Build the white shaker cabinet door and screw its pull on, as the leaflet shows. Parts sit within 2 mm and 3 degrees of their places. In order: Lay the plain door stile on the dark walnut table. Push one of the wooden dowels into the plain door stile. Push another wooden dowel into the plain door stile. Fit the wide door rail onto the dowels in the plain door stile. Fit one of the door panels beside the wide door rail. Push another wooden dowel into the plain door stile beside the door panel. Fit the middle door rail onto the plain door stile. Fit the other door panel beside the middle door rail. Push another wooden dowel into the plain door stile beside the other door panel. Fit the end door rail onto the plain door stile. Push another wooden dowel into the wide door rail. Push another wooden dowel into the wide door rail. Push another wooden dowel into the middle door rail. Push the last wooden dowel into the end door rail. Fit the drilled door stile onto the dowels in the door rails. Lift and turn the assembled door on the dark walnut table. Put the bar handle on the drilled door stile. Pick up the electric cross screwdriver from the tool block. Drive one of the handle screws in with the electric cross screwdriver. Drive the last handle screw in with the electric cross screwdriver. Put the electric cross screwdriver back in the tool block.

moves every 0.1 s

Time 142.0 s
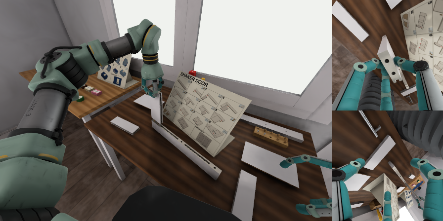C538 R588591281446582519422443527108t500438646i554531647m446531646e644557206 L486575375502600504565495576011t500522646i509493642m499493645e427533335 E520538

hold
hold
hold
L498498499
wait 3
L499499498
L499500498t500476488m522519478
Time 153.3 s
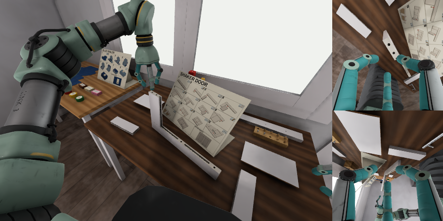C538 R612593290447571547425487435041t500468647i523514647m477513646e641556193 L482558370508600497572496569046t500531646i526485646m473484646e426523332 E520538

R530515511537472477500t500511500i495497500m504498500 L467467429489500472500
R527521511537473475500t500504499i492495497m508496498 L463485420488500468500
R525528511537474474500t500502500i498499500m502499500 L463494419488500467500
R523534512537475473500t500506498i493496497m506496497 L468497429490500472500
R522538511537477472500t500513495i487492493m512493493 L475497444491500478500
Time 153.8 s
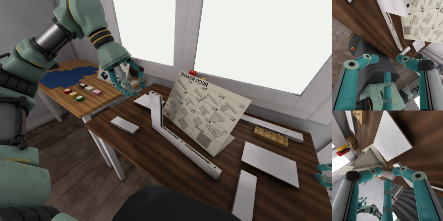C538 R624602296449561561458545421023t500479645i516509645m484509645e641557190 L472551341546587484567477571046t500531646i526485646m473484646e397538322 E520538

R521539511536478471500t500500501i502501501m498501501 L485497464494500486500
R521539511535480470500 L493498481
R520538511534481470500
R519537511533482470500
R516533509529485473500 L499500499
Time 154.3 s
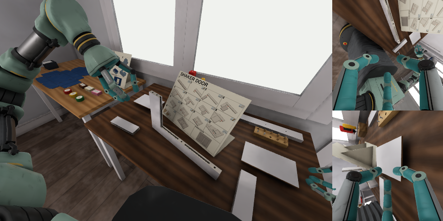C538 R631616300452549573498582443028t500477647i519511647m481511646e642561194 L469551335554582481565474572046t500531646i526485646m473484646e389543316 E520538

R513526507524489477500
R508516504516493484500
R504508501
hold
hold
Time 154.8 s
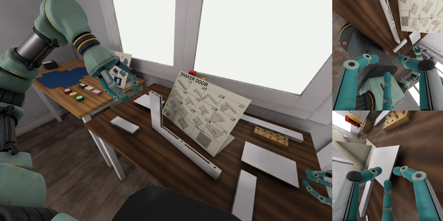C538 R634623302453542578521591463029t500477647i519511647m481511646e642566197 L469551335554582481565474572046t500531646i526485646m473484646e389544316 E520538

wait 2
E495500
E476500
E444500
E408500
E378500
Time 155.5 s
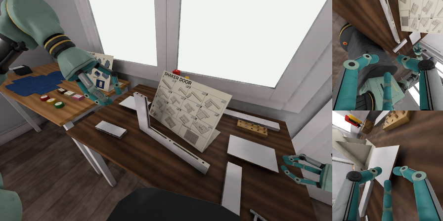C538 R620623324441542569527591467029t500477647i519511647m481511646e645566221 L451551328556582490551474582046t500531646i526485646m473484646e375544296 E510538

E362500
E362500
E377500
E407500
hold
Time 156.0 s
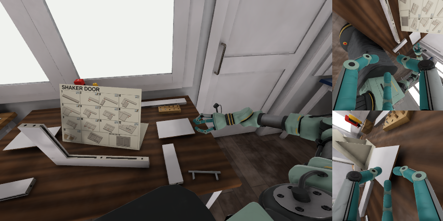C538 R536623377411542518541591491029t500477647i519511647m481511646e619566311 L400551277551582527491474596046t500531646i526485646m473484646e360544205 E472538

hold
hold
hold
hold
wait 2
R497505500
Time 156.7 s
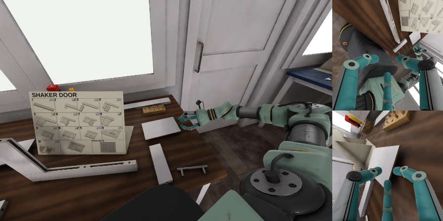C538 R522623380410542510542591495029t500477647i519511647m481511646e611566321 L396551268548582531482474595046t500531646i526485646m473484646e362544192 E467538

R494512500501500500500
R487519501
R482521502
R478516502
R478509502
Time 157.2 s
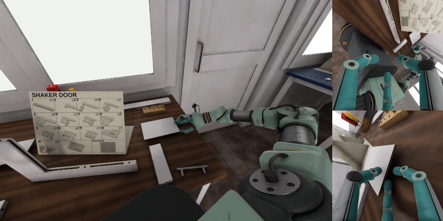C538 R516630380410542510542591495029t500477647i520511647m481511646e607571324 L396551268548582531482474595046t500531646i526485646m473484646e362544192 E467538

R480503502
R483499501
R488498500
hold
hold
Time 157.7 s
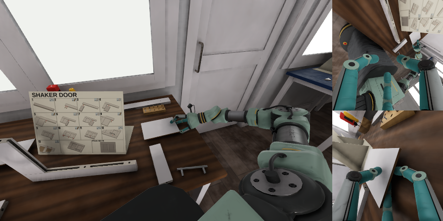C538 R511630381410542510542591495029t500477647i520511647m481511646e605573327 L396551268548582531482474595046t500531646i526485646m473484646e362544192 E467538

R500499499
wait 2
Rt500506500i495498500m504498500
hold
Rt500506500i495497500m504498500
Rt500506500i495497500m504497500
Rt500506500i495497500m504497500
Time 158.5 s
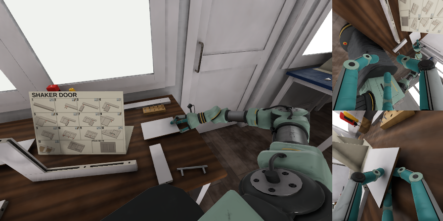C538 R511630381410542510542591495018t500484647i514508647m485509647e605573327 L396551268548582531482474595046t500531646i526485646m473484646e362544192 E467538

Rt500501500i495497500m504497500
Rt500500499i495497500m505497500
Ri495497500m505496500
Ri495497499m505496499
Ri495496499m505496499
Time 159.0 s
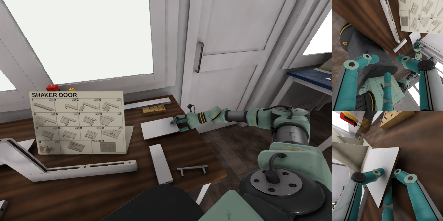C538 R511630381410542511542591495010t500483647i508505647m490507647e605573327 L396551268548582531482474595046t500531646i526485646m473484646e362544192 E467538

Ri496497499m505496499
hold
Rt500507497i493495495m506496496
Rt500516492i482489487m516490488
Rt500523487i473484478m525485479
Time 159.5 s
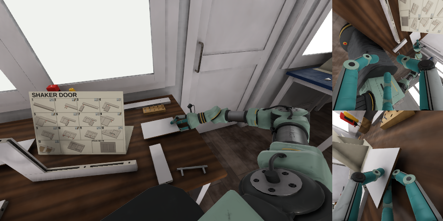C538 R511630381410542510542591495004t500484647i505503647m494503646e605573327 L396551268548582531482474595046t500531646i526485646m473484646e362544192 E467538

Rt500524486i472484475m527485477
Ri473484476
Rm526486478
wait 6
R500493499
R498486500
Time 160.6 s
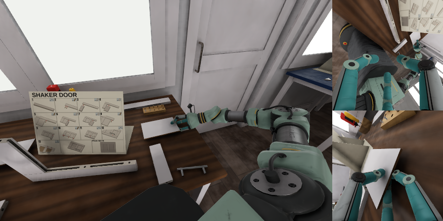C538 R511630381410542510542591495001t500485646i504503646m494503645e605573327 L396551268548582531482474595046t500531646i526485646m473484646e362544192 E467538

R496473500
R493462500
R489447500500500497500
R485438500500500494500
R480437501499499488500
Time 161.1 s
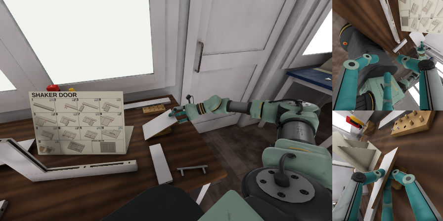C538 R507613381411545510545589495001t500485646i505501646m495502645e606567326 L396551268548582531482474595046t500531646i526485646m473484646e362544192 E467538

R477442501498500482500e486475516
R475448502497500478500e476474524
R475451504497501475500
R473454505497501474500
R472455505498501474500
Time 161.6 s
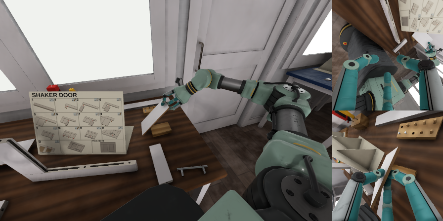C538 R498595382429570507570571493001t500485646i505501646m495502645e598557334 L396551268548582531482474595046t500531646i526485646m473484646e362544192 E467538

R469457505498501474500
R466459504498501474500
R464462504497501474500
R463464503497501474500
R468469502498501478500
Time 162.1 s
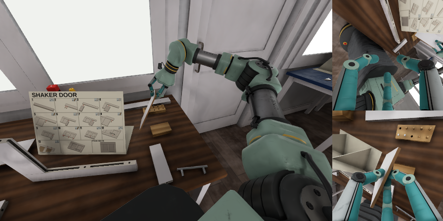C538 R485581384457590505590543490001t500485646i505501646m495502645e573542346 L396551268548582531482474595046t500531646i526485646m473484646e363544192 E467538

R474475501498500482500
R484483500499500489500
hold
hold
hold
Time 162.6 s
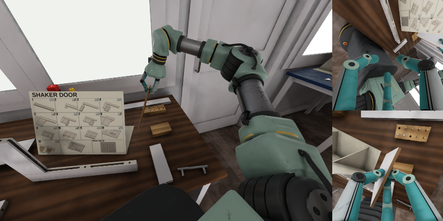C538 R480576385469595504595531490001t500485646i504501645m495502645e559532348 L396551267548582531482474595046t500531646i526485646m473484646e363544192 E467538

hold
hold
R503496494499504499500
R506493489497509499500
R511488480495515497500
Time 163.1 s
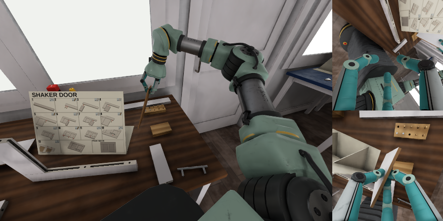C538 R480576384470595504594530486001t500485646i504501645m495502645e559532347 L396551267548582531482474595046t500531646i526485646m473484646e363544192 E467538

R515485474493521496500
R517482469492525495500
R518481467492527495500
R518481466492528495500
R518481466493528495500
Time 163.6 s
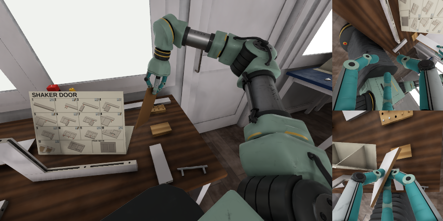C538 R487569371478597503585521451001t500485646i504501645m495502645e564528345 L396551267548582531482474595046t500531646i526485646m473484646e363544192 E467538

R518481466493528494500
R519480466494529494500
R519480466494529494500
R519480466494529494500
R518481466495529494500
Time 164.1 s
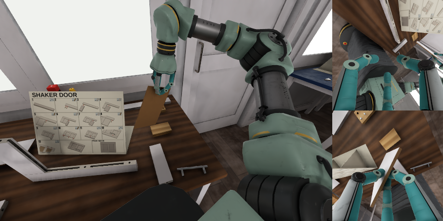C538 R495562359487599502560510421001t500485646i504501645m495502645e569523342 L396551267548582531482474595046t500531646i526485646m473484646e363544192 E467538

R518481466495529494500
R518481466496529494500
R519481466496529494500
R519481466497528494500
R518482467498527494500
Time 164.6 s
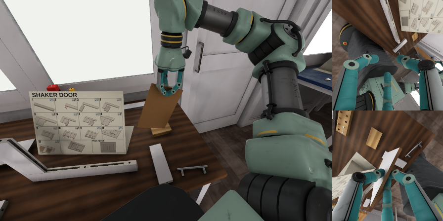C538 R502555346495600501526502403001t500485646i504501645m495502645e571518339 L396551268548582531482474595046t500531646i526485646m473484646e363544192 E467538

R515484472498523495500
R512487478499519496500
R508491486
hold
hold
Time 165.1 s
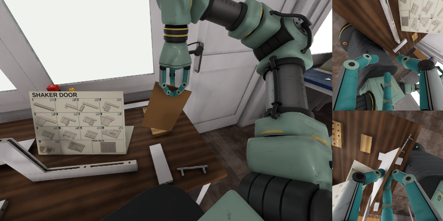C538 R506551339500600500506500400001t500485646i504501645m495502645e572515337 L396551268548582531482474595046t500531646i526485646m473484646e363544192 E467538

hold
hold
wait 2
B502507500
B504518500
B508531500
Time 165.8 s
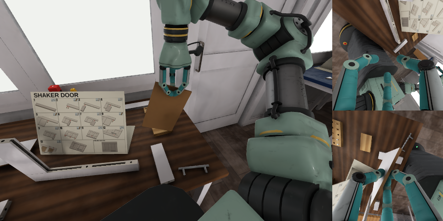C538 R505552339499600500506500400001t500485646i504501645m495502645e572515337 L396551267547582531482474595046t500531646i526485646m473484646e362544192 E467538

B511543500
B513554500
B514561500
B516564500
R502498499500501500500 B516565500
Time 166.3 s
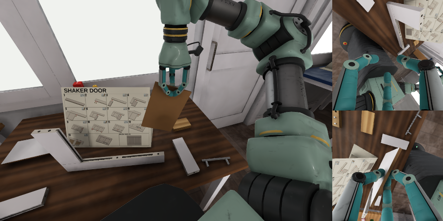C538 R506551339500600500506500400001t500485646i504501645m495502645e576515339 L396551268548582531482474595046t500531646i526485646m473484646e366544194 E467538

B516563500
R502499500 B514558501
B512550501
B510540500
B507528500
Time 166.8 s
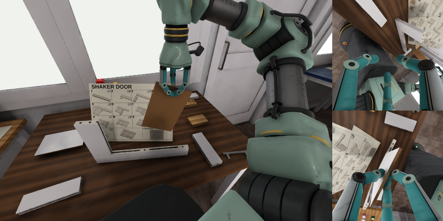C538 R506551339501600500505500400001t500485646i504501645m495502645e576515338 L397551268548582532482474595046t500531646i526485646m473484646e366544194 E467538

B504514500
hold
hold
hold
hold
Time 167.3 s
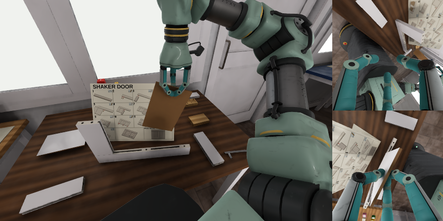C538 R506551339500600500505500400001t500485646i504501645m495502645e572515337 L396551267548582531482474595046t500531646i526485646m473484646e362543192 E467538

hold
hold
hold
hold
R494504497501500497500
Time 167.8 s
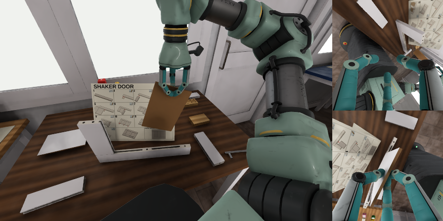C538 R506551339500600500505500400001t500485646i504501645m495502645e572515337 L396551268548582531482474595046t500531646i526485646m473484646e363544192 E467538

R482510494501500494500
R465519489502500488500
R452526486502500484500
R444532484503500480500
R443533483503499480500
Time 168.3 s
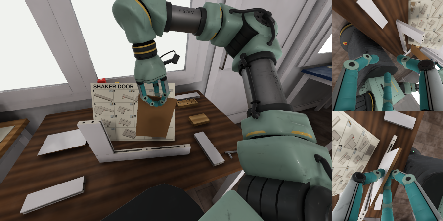C538 R493559335516599502505501400001t500485646i504501645m495502645e553512340 L396551268548582531482474595046t500531646i526485646m473484646e363544192 E467538

R451529485503499482500
R462523487503499487500
R478514492502500492500
hold
hold
